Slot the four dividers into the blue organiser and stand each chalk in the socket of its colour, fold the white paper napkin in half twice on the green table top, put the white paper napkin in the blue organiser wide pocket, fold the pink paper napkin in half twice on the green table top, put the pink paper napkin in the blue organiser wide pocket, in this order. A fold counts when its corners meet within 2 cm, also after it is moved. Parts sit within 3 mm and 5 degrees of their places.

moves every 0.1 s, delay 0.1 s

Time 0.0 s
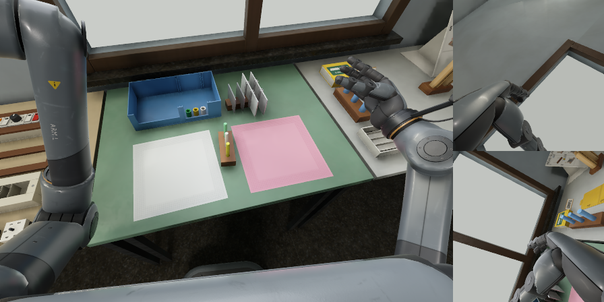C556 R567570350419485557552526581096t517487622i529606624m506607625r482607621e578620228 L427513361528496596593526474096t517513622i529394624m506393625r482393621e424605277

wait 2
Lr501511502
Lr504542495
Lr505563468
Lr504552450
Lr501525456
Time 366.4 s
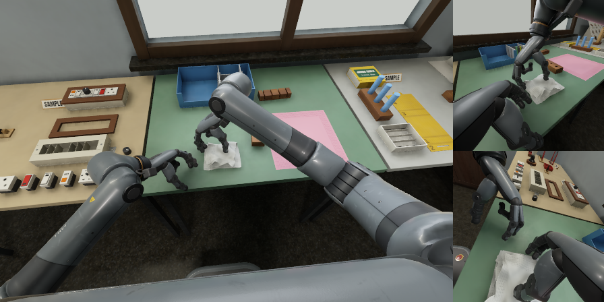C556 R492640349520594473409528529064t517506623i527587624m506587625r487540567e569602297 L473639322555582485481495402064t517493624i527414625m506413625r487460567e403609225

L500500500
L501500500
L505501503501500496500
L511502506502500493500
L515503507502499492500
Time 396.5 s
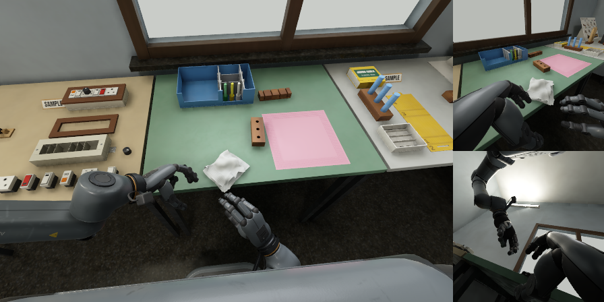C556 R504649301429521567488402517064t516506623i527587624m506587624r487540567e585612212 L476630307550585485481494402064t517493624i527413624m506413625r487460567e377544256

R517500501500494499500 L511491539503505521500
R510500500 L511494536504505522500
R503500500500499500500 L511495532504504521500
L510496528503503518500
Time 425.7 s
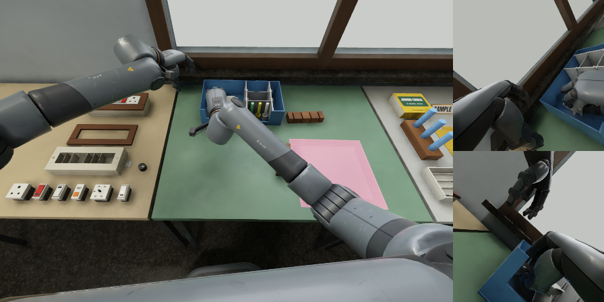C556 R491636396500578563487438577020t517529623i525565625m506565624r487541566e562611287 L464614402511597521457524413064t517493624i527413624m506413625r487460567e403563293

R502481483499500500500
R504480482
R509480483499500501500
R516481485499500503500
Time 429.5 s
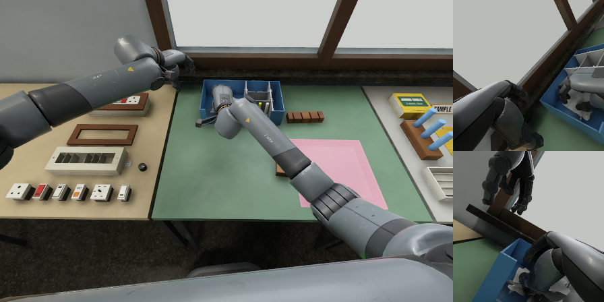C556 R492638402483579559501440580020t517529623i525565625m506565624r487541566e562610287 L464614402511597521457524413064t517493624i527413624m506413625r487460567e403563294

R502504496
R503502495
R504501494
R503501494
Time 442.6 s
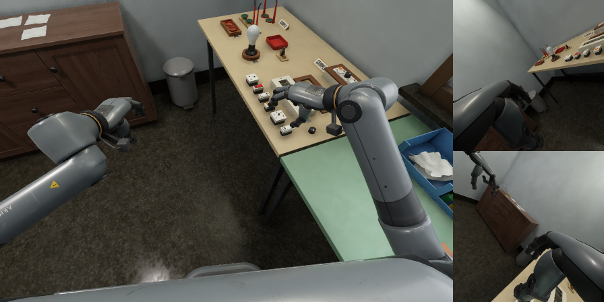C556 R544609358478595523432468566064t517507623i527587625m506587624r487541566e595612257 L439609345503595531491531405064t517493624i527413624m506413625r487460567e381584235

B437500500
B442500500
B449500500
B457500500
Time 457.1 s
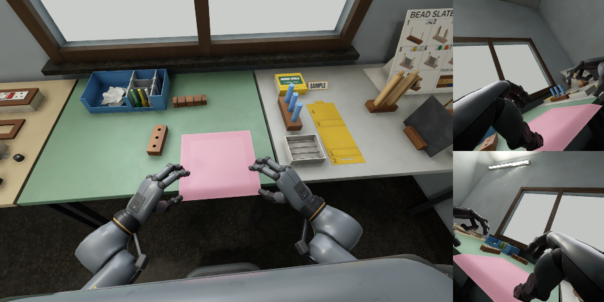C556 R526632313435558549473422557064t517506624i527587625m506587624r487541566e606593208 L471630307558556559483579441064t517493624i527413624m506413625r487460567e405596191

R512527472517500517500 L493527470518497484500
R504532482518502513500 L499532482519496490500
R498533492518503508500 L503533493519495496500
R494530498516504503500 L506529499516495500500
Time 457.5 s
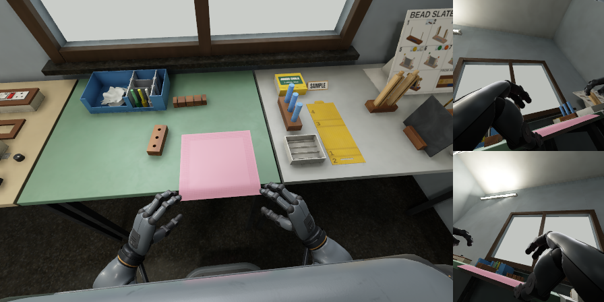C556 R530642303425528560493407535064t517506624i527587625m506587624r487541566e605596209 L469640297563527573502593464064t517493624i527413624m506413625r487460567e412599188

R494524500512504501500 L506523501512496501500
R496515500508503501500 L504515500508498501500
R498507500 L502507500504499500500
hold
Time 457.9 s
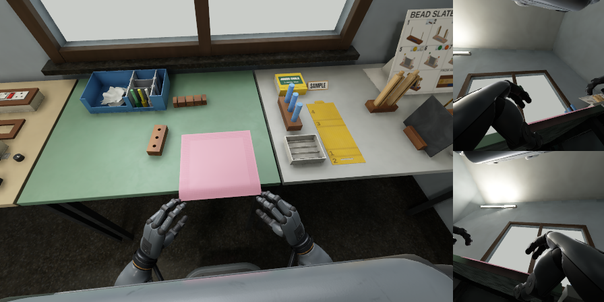C556 R528650303428516567497402520064t517506624i527587625m506587624r487541566e596606214 L470648297559515579502598480064t517493624i527413624m506413625r487460567e419608195

hold
hold
R496500509t500505500i499494500m500494500 L502500509t500496500i499507501m500506500
R491500517t500510500i499489500m500489500 L504500518t500490500i499513501m500511500
R489500521t500511500i499488500m500488500 L506499522t500490500i499513500m500512500
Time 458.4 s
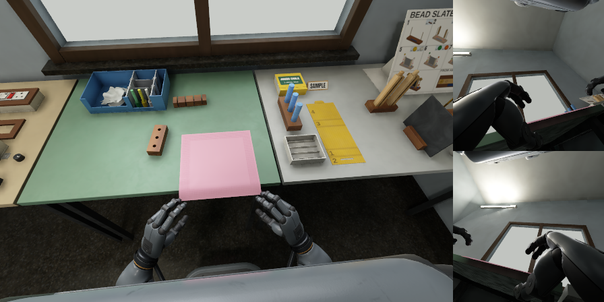C556 R528651304428516567497402520063t517507624i527586625m506586624r487541566e595607216 L471648298559515579503598480062t517493624i527414624m506414625r487460567e419609196

R490500520t500511500i499488500m500488500 L505500521t500490500i499511500m500512500
R492499516t500510500i499488500m500488500 L505500517t500491500i499512500m500512500
R494499512t500509500i499488500m500488500 L504499513t500491500i499512500m500512500
R497498507t500510500i499488500m500488500 L502498507t500490500i499513500m500512500
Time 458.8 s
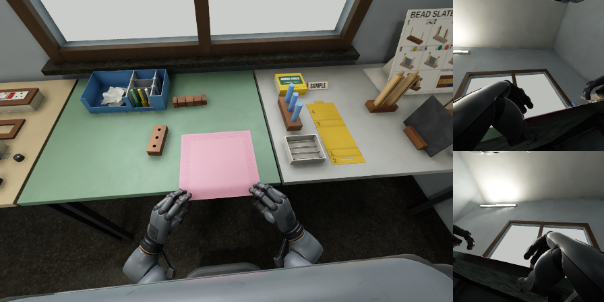C556 R523650312427516567497402520034t517520624i526571625m506571624r487541566e593611220 L473648307559515579503598480035t517481624i526430625m506429625r487460567e421613201

R499497502t500511500i499494500m500495500 L500497502t500489500i499507500m500505500
R500498500t500510500i499494500m500495500 L500497500t500489500i500505500m500506500
R500498500t500505500i500497500m500495500 L500497500t500497499i500504499m500503499
R500497500t500501499m500498499 L500497500t501496498i499507498m500506498r500500497
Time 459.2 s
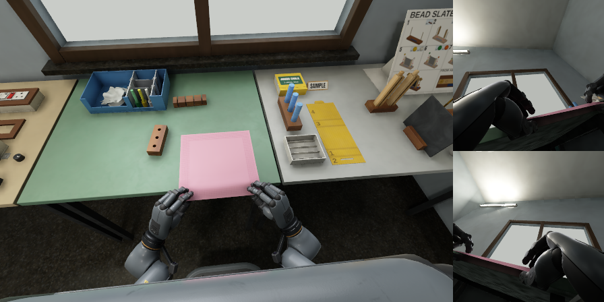C556 R522650314428516567497402520012t517532624i525560625m506562625r487541566e592611221 L473647309559515579503598480012t517468624i525441625m506439625r487460567e421613202

R500497500t500505498i500496499m500496499r500500498 L500497500t500498499i500502499m500501499r500501500
R500497500i500496499r500500497 L500497500t500494499i500502500m500501500r500500499
R500497500t500505499m500497499 L500497500r500499498
R500498500r500500497 L500498500i500501500m500501500r500500497
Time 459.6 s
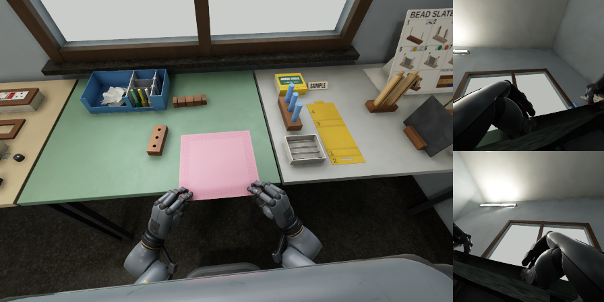C556 R522648314428516567497402520003t517537622i524555624m506558624r487541565e593611221 L473646309559515579502598480004t517464623i524446624m506443624r487460566e421613202

Rr500500497 L500499500t500502501i500496500m500499501r500500502
hold
Rr500501498
Rt501500500
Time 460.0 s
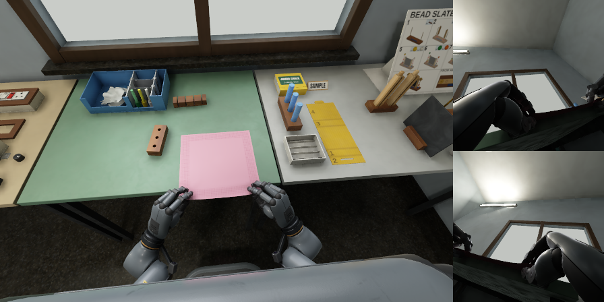C556 R522648314428516567497402520000t517539622i524555624m506556623r487541561e593611220 L473645309559515579503598480004t517463623i524443624m506442625r487460566e421613201

Rt500499500
R500499500r500500501
Rm500501501
Rr500499502
Rm500500501
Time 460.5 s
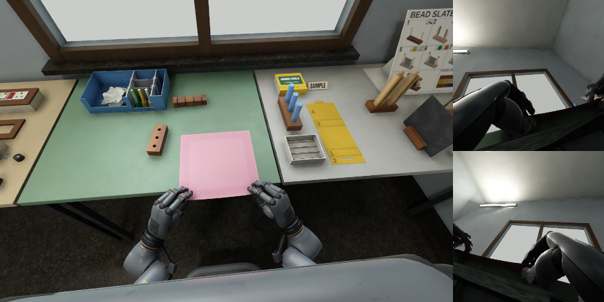C556 R522648314428516567497402520001t517538622i524554624m506557624r487541562e593611220 L473645309559515579503598480005t517464623i524442624m506442625r487460567e421613201

hold
Lt500498500i500502500m500503500
Rt500501500m500499499r500500499 L500499500t500496500i500504500m500505500
Lt500496500i500504500m500506500
Lt500496500i500505500m500506499
Lt500496500i500505500m500506499
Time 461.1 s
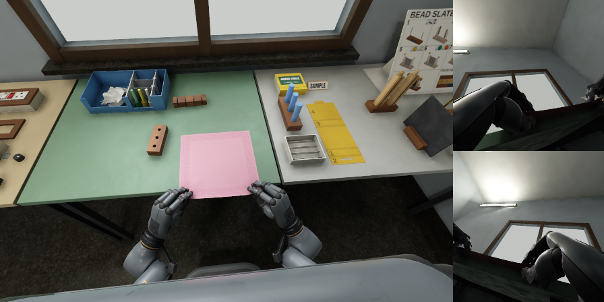C556 R522648314428516567497402520000t517539622i524554624m506556624r487541562e593611220 L474645309559515579503598480000t517461624i524445625m506447625r487460567e421613201

Lt500495500i500505500
Rr500501500 Lt500494500i499506499
Lt501495499i500504499m500503499
Lt501491497i500506498m500505498r500500498
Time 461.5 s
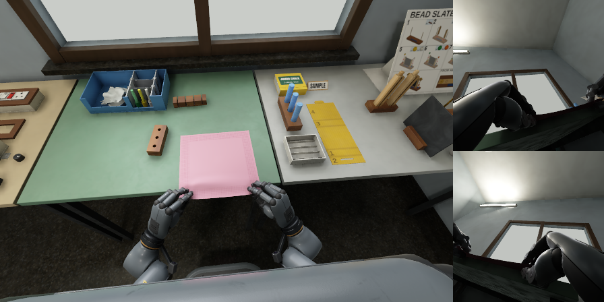C556 R522648314428516567497402520000t517539622i524554624m506556624r487541561e593611220 L473645309559515579503598480000t516461625i524447626m506449626r487460567e421613201

Lm500506498r500500497
R500499500 L500499500499500500500
R500496501496500499500 L500497501495500500500r500500497
R500493503490499499500 L500494502490499499500
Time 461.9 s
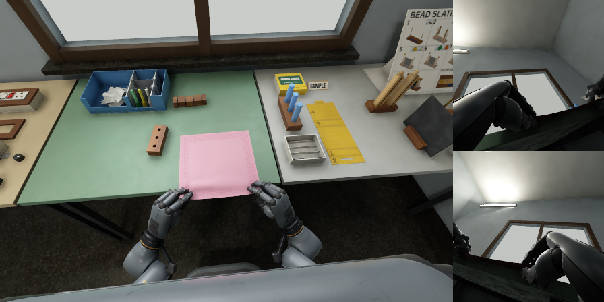C556 R522647314428517567497402521000t517539622i524554624m506556624r487541561e593611220 L474645309559516579502598479000t516462625i524449625m506450626r487460564e421612201

R500488504485499499500 L499488504485499499500r500499498
R499484505481500498500 L499484506482500498500
R499482507479500498500 L500482507480500498500
R499481509479500498500 L500482508479500498500
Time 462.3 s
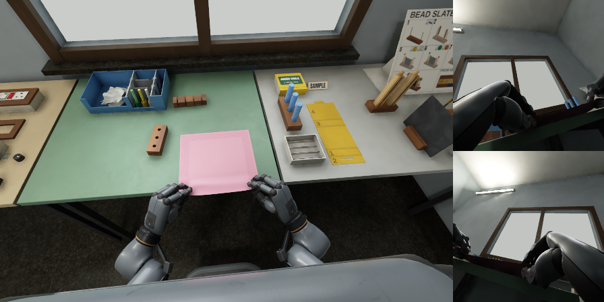C556 R522643316428534560494410544000t517539622i524554624m506556624r487541561e597606215 L473640311559532574505590457000t516462625i524449625m506451626r487459562e419608195

R499482510479500498500 L499482510478500498500
R499482511479500498500 L499482511478499498500
R498483512478500498500 L499483512479499498500
R498483514478500497500 L499484514479500498500
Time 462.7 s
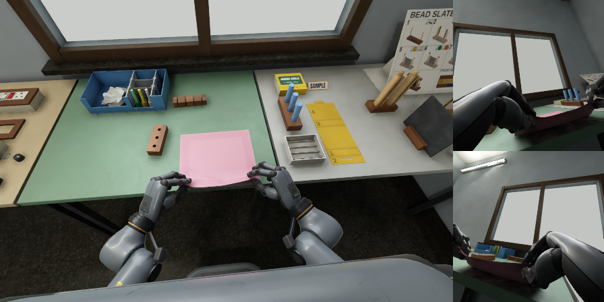C556 R521635320429553546492428569000t517539622i524554624m506556624r487541561e599601209 L473633315561552560508572431000t516462625i524449625m506451626r487459562e419604189

R498484516479500497500 L499485516478500498500
R498486517479501497500 L499486516478500498500
R499487517478501497500 L498487517479500499500
R499488517478500498500 L498488518478500499500
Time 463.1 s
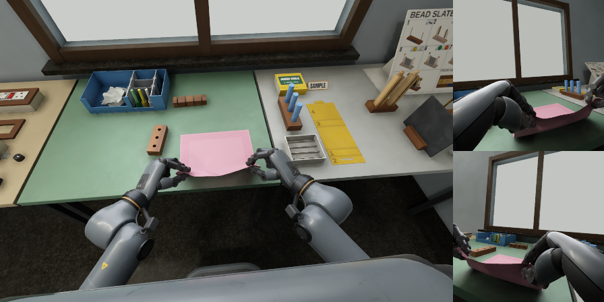C556 R520629326432568528490454588000t517539622i524554624m506556624r487541561e597604212 L473627320563566541509546412000t516462625i524449625m506451626r487459562e420608193

R498490518478500498500 L498490518478500498500
R498492519478500497500 L498492518478500498500
R499493519479500497500 L498494518478500498500
R499495519479500497500 L498495519478500499500
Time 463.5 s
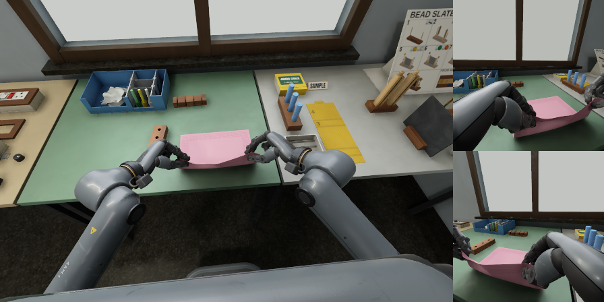C556 R520625333434575505490485598000t517539622i524554624m506556624r487541561e597610227 L472623327565574518510515402000t516462625i524449625m506451626r487459562e416613209

R498496520478500498500 L498496520478500499500
R499497521478500498500 L497496521479500498500
R499498522479500497500 L497498521479500498500
R498499522479500497500 L498499521478500498500
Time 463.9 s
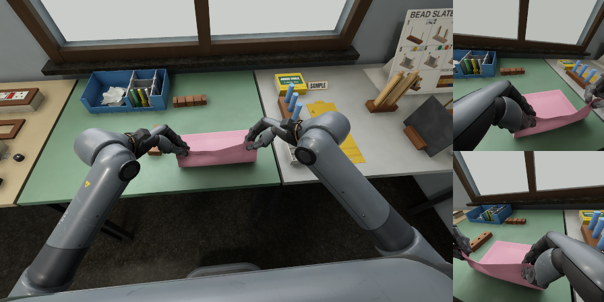C556 R519623341436574481490517598000t517539622i524554624m506556624r487541561e599611249 L471622335567574494510483402000t516462625i524449625m506451626r487459562e411615231

R498500522479500498500 L498501521478501498500
R498502523479500498500 L498503522479501498500
R498505523479500498500 L498505523479500499500
R498507523479500497500 L497506524479500499500
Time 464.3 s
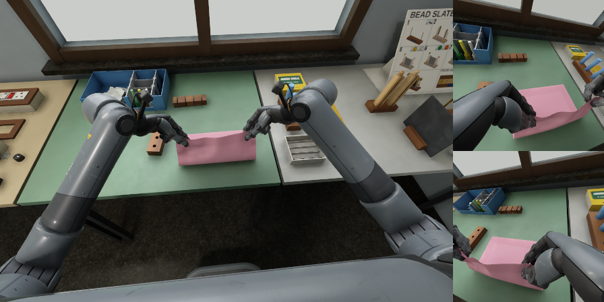C556 R518623350438566458492547588000t517539622i524554624m506556624r487541561e595608270 L470623343569566470508452412000t516462625i524449625m506451626r487459562e411612252

R498509523479500497500 L497508523479500498500
R498510523480500498500 L498510522480500498500
R498511521482500498500 L498511520483500499500
R498511518485500498500 L499511518485500499500
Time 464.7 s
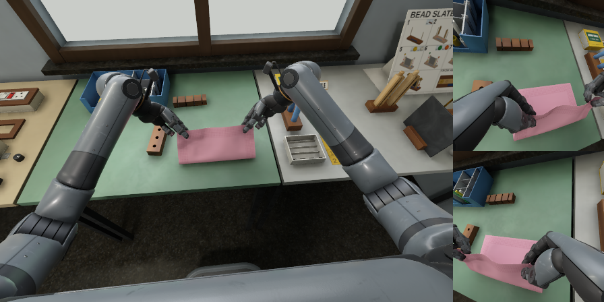C556 R518627359440552440494572569000t517539622i524554624m506556624r487541561e587602287 L469626352571552452506428431000t516462625i524449625m506451626r487459562e415606270

R499511515489500499500 L499511515488500499500
R499510513492500499500 L499510513492500499500
R499506507 L499506507496499500500
R500502502499501499500
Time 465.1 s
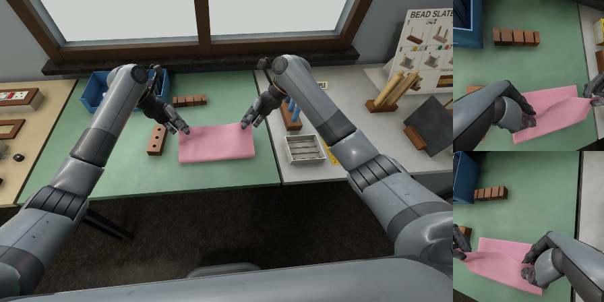C556 R517631365441543432494582556000t517539622i524554624m506556624r487541561e579597297 L468630358571542444505418443000t516462625i524449625m506451626r487459562e419600281

hold
R501499499500500500500
hold
hold
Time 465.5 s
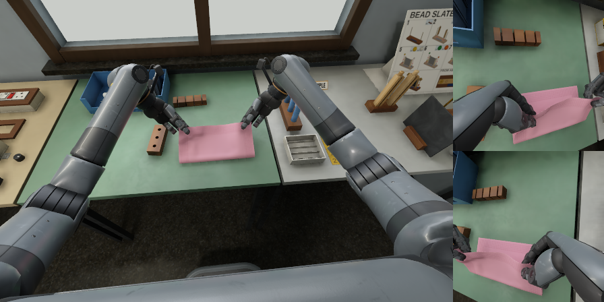C556 R517631365440543432495583556000t517539622i524554624m506556624r487541561e579596298 L468630359571543445506418444000t516462625i524449625m506451626r487459562e420600282

hold
hold
R500500500m500501500 L500500500t501491498i500504499m500503498
R500501501t500493501i501508501m500508501r500499501 L500501501t500501500i500495501m500494500r500500501
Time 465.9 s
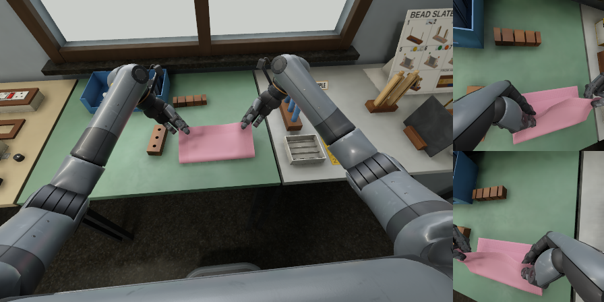C556 R517631366440543432495583556000t517539622i524554624m506556624r487541561e579596298 L468631359572543445506418444000t516461625i524449625m506451626r487459562e420600282

Rt500479502i502519502m500521502r500499503 Lt500519501i502478502m500480501r500501503
R500501501t500470501i503529501m500522501r500499505 L500501501t501528500i503469500m500470500r500501505
Rt500475500i502522500m500521500 Lt501529499i503472499m500470499
R500501500i501515499m500514499 Lt500518498i502482498
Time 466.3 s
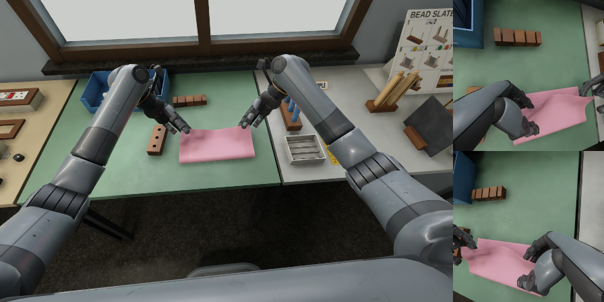C556 R517631366440543432495583556044t517516624i526577626m506576625r487540565e578596299 L468631359572543445506418444038t517480626i526425627m506427626r487460565e420600282

R499501501 L500501500m500490498
L500501501i500497499
R500500501t500499500 L500501501
R502499502 L498499502
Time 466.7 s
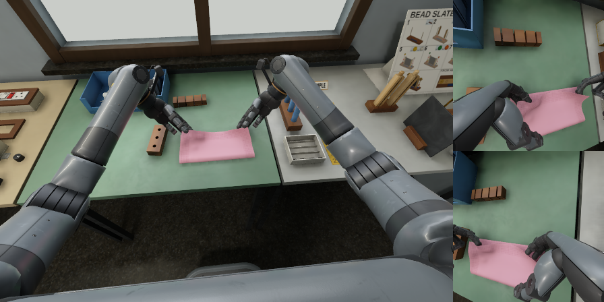C556 R517632366440543432495583556063t517507624i527586625m506587624r487540566e578596299 L468631359572543445506418444063t517493624i527413625m506413624r487460567e420600282

R511491511501499500500 L488492509
R519483520502497501500 L477484515501501501500
R515483515507491505500 L471482510509504503500
R505487504512484509500 L471483500517507506500
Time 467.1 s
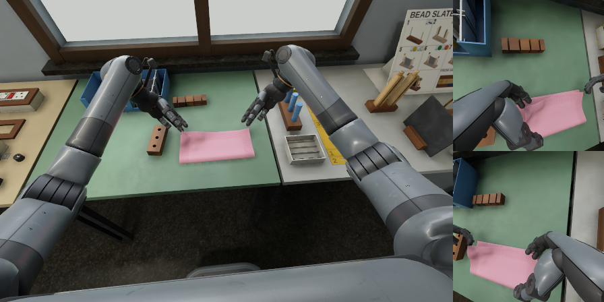C556 R522627372442543431492581558064t517507624i527586625m506587624r487540566e578592302 L462627363570545445506419442064t517493624i527413625m506413624r487460567e419596285

R497491493514481511500 L476486490521509507500
R493492489514480511500 L480489485522510507500
R492495488514480511500 L482491484522510507500
R492495489515480511500 L483492484522509508500
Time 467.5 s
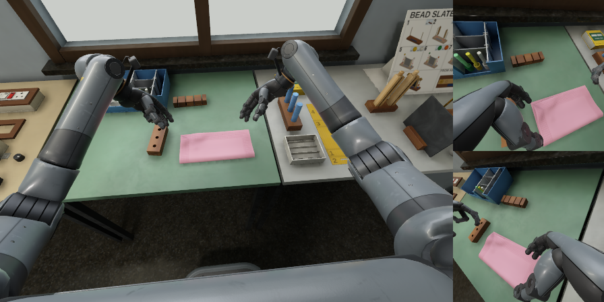C556 R521624369455550426462565566064t517507624i527586625m506587624r487540566e578592302 L451623360557567453503441419064t517493624i527413625m506413624r487460567e410598277

R492496489514480511500 L483493484522509508500
R492495488514480511500 L483492483522510507500
R492495488514480511500 L483492483522510507500
R493497488514480511500 L483494483522510507500
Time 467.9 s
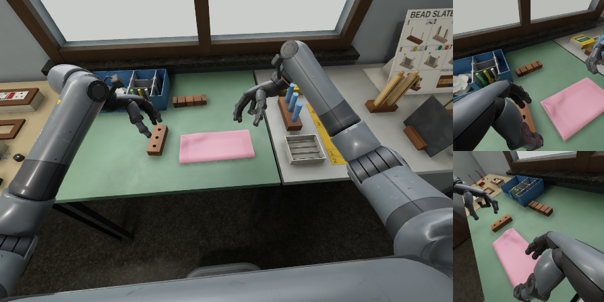C556 R518622364469560426433542562064t517507624i527586625m506587624r487540566e578594301 L444620353543586472495471404064t517493624i527413625m506413624r487460567e402601262

R493498488514480511500 L482494484522510507500
R492499487514480511500 L482494484522509507500
R492500487514480511500 L482494483522509507500
R493500487514480511500 L482495482522509507500
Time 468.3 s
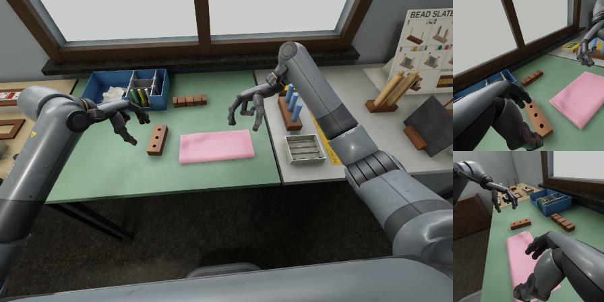C556 R515622359480571432412518545064t517507624i527586625m506587624r487540566e578596299 L436617347531595498483503402064t517493624i527413625m506413624r487460567e397603245

R493502488514480511500 L483496483521509507500
R493503488514480511500 L484496485520509507500
R493504487514480511500 L485496487518508507500
R493505487514480511500 L487497488516507506500
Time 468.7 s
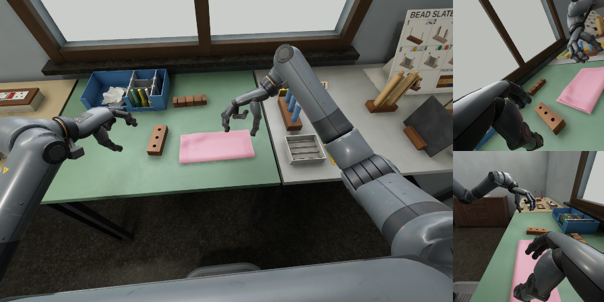C556 R513623354486581443402495518064t517507624i527586625m506587624r487540566e576598298 L429615341522595524468530410064t517493624i527413625m506413624r487460567e396604226

R494506487514480511500 L490498490512505504500
R494507487515480511500 L493499493509504502500
R494508487515480511500 L496500497505502501500
R494508487514480511500
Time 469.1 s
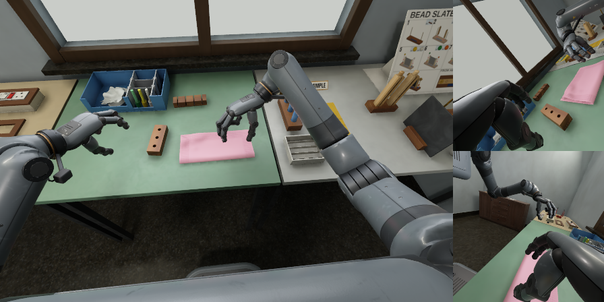C556 R510626349487590458403479485064t517507624i527586625m506587624r487540566e575600296 L425614338520590538460543419064t517493624i527413625m506413624r487460567e397602215

R494507488514480511500e501502498
R494508488513481510500e507497500
R495507489511483509500e507497500
R496506491510486508500
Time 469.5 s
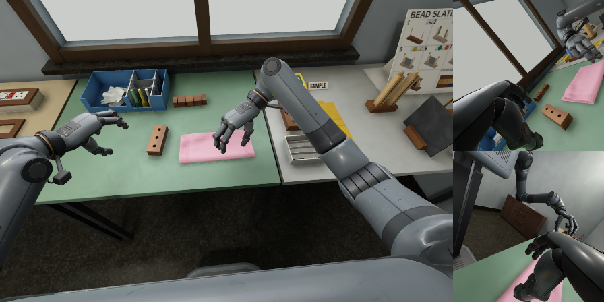C556 R507630344482594472417471453064t517507624i527586625m506587624r487540566e576601295 L425614338519590539460543419064t517493624i527413625m506413624r487460567e397602214

R497504492508489506500
R498503494506491505500
R499502497
R500501499501499501500
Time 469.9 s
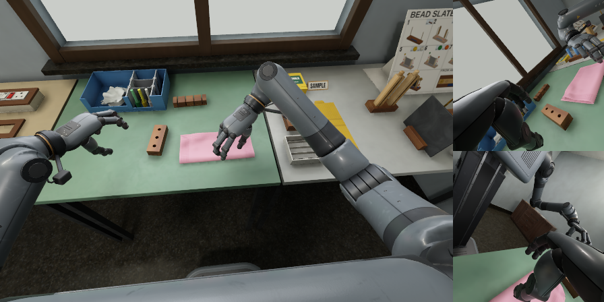C556 R506631341477595480428470438064t517507624i527586625m506587624r487540566e577601295 L425614338519590539460543419064t517493624i527413625m506413624r487460567e397602215

hold
hold
R500507501
R500514503
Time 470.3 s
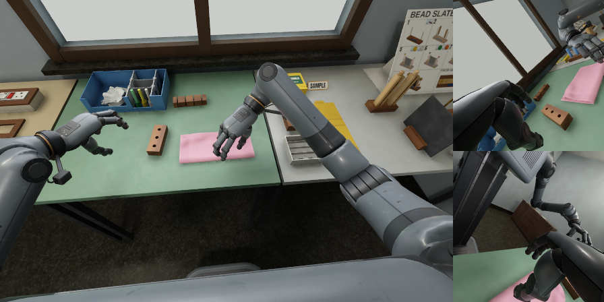C556 R506632341477595480428470438064t517507624i527586625m506587624r487540566e577601294 L425614338519590539460543419064t517493624i527413625m506413624r487460567e397602215

R499516503
R499514502
R500512501
R500510500
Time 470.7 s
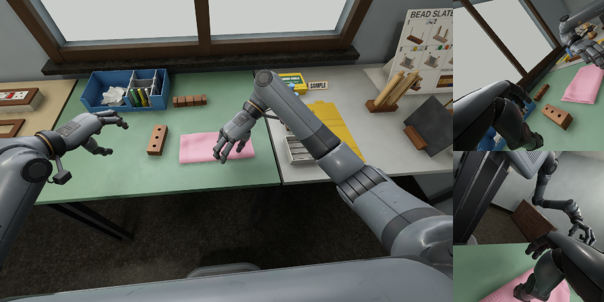C556 R506638342477595480428469438064t517507624i527586625m506587624r487540566e575602294 L425614338519590539460543419064t517493624i527413625m506413624r487460567e397602214

R500507500
R501505499
R504504493500503500500
R507504486499507500500
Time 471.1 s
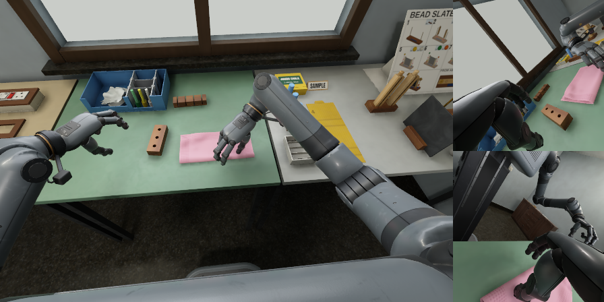C556 R506640342477595481428470438063t516507623i527586625m506587624r487540566e575602294 L425614338519590539460543419064t517493624i527413625m506413624r487460567e397602215

R509504481499511500500
R509504478499513500500t503498500
R504504476499515500500
R498504477498516501500
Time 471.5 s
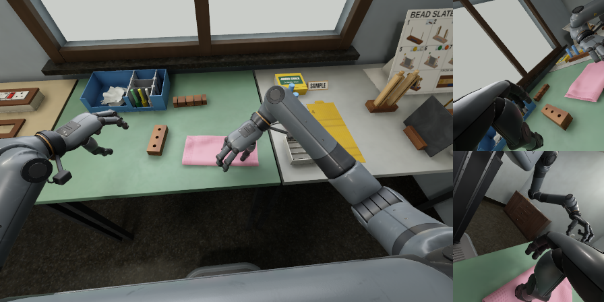C556 R509641335475596485418471450063t515508623i527586625m506587624r487540566e583607284 L425614338520590539460543419064t517493624i527413625m506413624r487460567e397602215

R492504480498517501500t504498501
R486504484499517501500
R482504487499517501500t505499501 L500500500
R480505488498517501500
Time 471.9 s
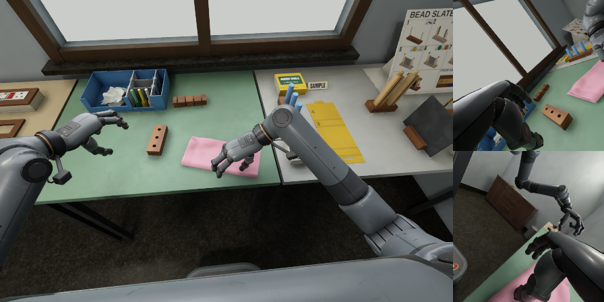C556 R505640328473596492409472471067t515504624i527586625m506587624r487540566e587612271 L425614338519590539460543419064t517493624i527413625m506413624r487460567e397602215

R479505490498517502500t504503500
R479505491499517502500
R478505493499517502500t503505500
R478505494499517502500
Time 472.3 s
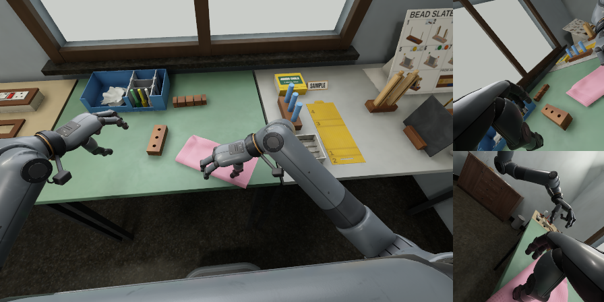C556 R496641325472596499404472494066t517504623i527586625m506587624r487540566e586615262 L425614338519590539460543419064t517493624i527413625m506413624r487460567e397602215

R480505496499516502500t502504501
R483504497500513502500
R489504498500508502500
hold
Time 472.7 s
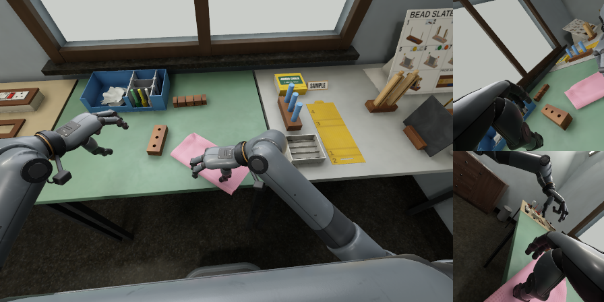C556 R489641324472596505405472514063t518507624i527586625m506587624r487540566e582619255 L425614338519590539460543419064t517493624i527413625m506413624r487460567e397602215

Rt501502500
hold
R498505499t500501500
R493504499500503501500
R487504498500507501500
